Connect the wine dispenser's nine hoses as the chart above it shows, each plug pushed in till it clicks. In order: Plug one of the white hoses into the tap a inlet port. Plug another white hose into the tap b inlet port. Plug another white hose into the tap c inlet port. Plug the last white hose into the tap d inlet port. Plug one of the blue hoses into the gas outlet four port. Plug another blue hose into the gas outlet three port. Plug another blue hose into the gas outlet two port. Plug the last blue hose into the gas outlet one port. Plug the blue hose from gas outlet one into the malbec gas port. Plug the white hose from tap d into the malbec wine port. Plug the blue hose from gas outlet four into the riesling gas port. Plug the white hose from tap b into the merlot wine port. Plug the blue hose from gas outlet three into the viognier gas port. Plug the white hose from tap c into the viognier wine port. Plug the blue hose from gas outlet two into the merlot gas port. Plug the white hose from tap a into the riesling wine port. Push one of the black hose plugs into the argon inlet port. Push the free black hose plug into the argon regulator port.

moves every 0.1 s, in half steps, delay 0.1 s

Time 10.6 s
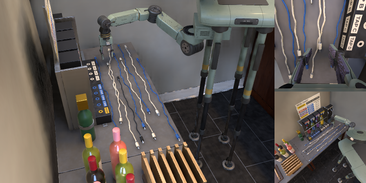C539 R441765681499600503405500470052e523707719

R500528500
hold
R500500500
hold
R500502500500500500469
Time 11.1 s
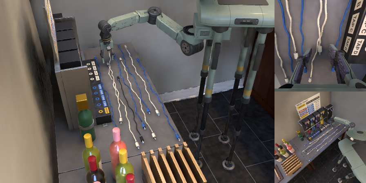C539 R441770681498600504405499470052e523710719

R500510500
R502520499
R502528499
R502530499
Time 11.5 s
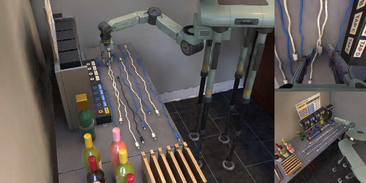C539 R441773681498600504405499470034e523711719

R500530500
R500530500
R500526500
R500520500
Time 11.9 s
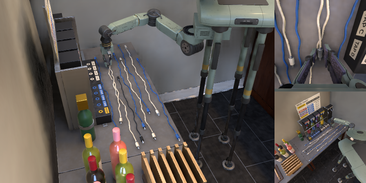C539 R441779681498600504405500470021e522714720

hold
R500504500
R500504500499500498479
hold
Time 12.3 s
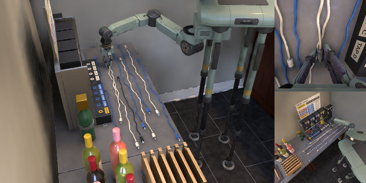C539 R441781681498600504405499470021e522715720

hold
hold
hold
hold
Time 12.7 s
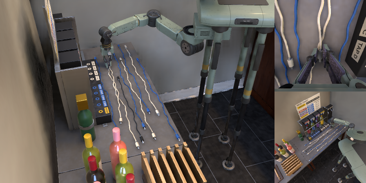C539 R441781681499600504405500470014e522715720

hold
hold
hold
hold
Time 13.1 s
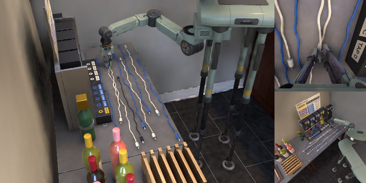C539 R441781681499600504405500470014e522715720

R498480497
R501456493496500500500
R502442487485498497500
R504440486472498491500
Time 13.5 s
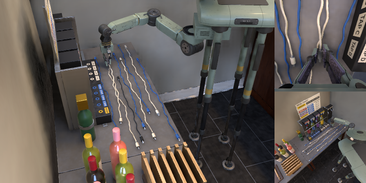C539 R441775680499600502405499469014e522713720

R501442486464500488500
R502444483463500487500
R501446481464504488500
R500448479466508489500
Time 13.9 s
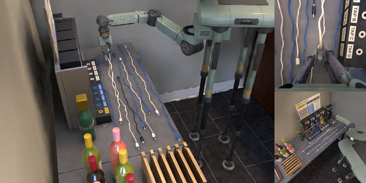C539 R441761676507596473405499470014e522715720

R499450478467514491500
R498454476466518492500
R497456474467520494500
R496458472467520494500
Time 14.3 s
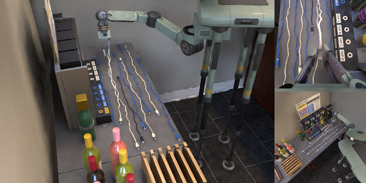C539 R441752672509587452402499480014e522717720

R495460466468520495500
R494464465466520496500
R495468459465518499500e513528515
R496476456466518501500e520534519
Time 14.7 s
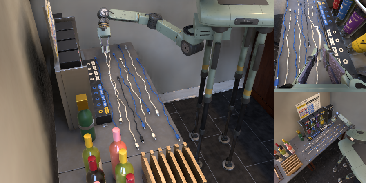C539 R440743663501571429400499497014e524723724

R497482451466520501500
R499490450464520502500
R501500449465520504500
R501504449465520504500
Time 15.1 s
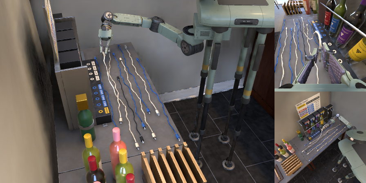C539 R440740653489551415401498512014e530735728

R503508452466520505500
R505514451465520508500
R506516453466518510500
R503518452466520510500
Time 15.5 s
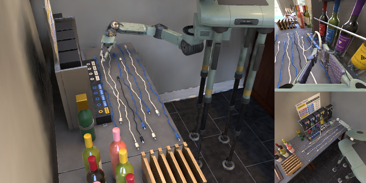C539 R440742644476532408403498525014e535746730

R502518455467520512500
R498520453469520511500
R486532446482528508500
R468544440493534504500
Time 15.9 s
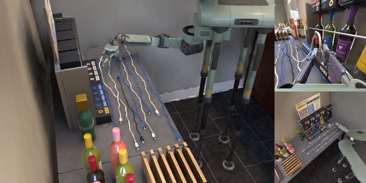C539 R440747634460508409408498540014e542765727

R446542462498536501500
R428538486500532500500
R430530498500520500500
R447520500500508500500
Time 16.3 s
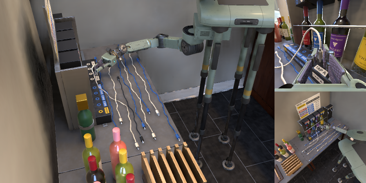C539 R428755626440506420420498560014e539764727

R469512502
hold
hold
hold
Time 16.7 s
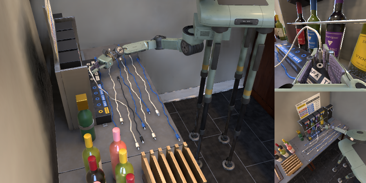C539 R422757626439506421421498561014e535765724

hold
R500510500
R498518501
R498524501
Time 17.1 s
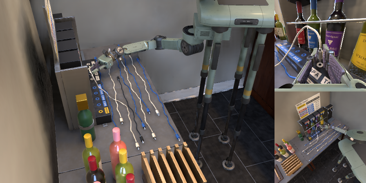C539 R422759627439506421421498561014e535767723

R500524500502500499500
R502526499
R500530500
R497534499503500498500
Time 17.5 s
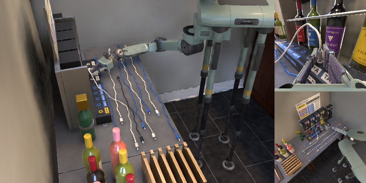C539 R422762627438505421421497562014e537771722

R497538499506500494500
R497540499509500492500
R497548499
R497548499508500491500
